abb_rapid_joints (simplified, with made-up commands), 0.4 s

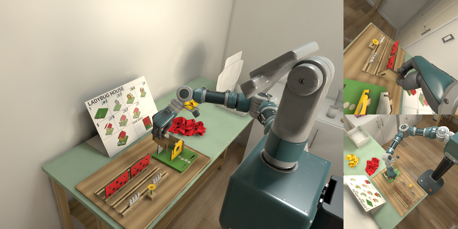R joints 67 61 -72 87 108 -59 -67, 575 -243 187, 19 -1 -98, 20 98 2, 1, tips 15 39 124, 24 54 125, 6 55 125, -10 42 56, -22 42 51. Torso joints 790. Base. Camera -3 489 903, 49 -68 -54, -78 -62 7
MoveAbsJ [67.4,61.3,-71.8,87.0,108.3,-58.8,-66.8], v10, fine, tool0;
g_MoveTo 0.8;
Set_thumb [14.6,38.6,124.2];
Set_index [24.4,53.7,125.5];
Set_middle [6.3,55.1,124.8];
Set_ring [-10.3,42.1,56.3];
Set_little [-22.0,42.0,51.1];
Set_torso [790.1];
Set_base [0.0,0.0,0.0];

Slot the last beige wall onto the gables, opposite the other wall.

MoveAbsJ [66.7,59.2,-70.7,72.6,117.2,-70.2,-90.9], v150, fine, tool0;
g_MoveTo 0.0;
Set_thumb [16.8,55.9,117.6];
Set_index [22.2,45.3,121.7];
Set_middle [6.1,47.7,122.0];
Set_ring [-10.0,41.9,56.5];
Set_little [-21.4,41.2,51.6];
Set_torso [791.3];
Set_base [0.1,0.2,0.0];
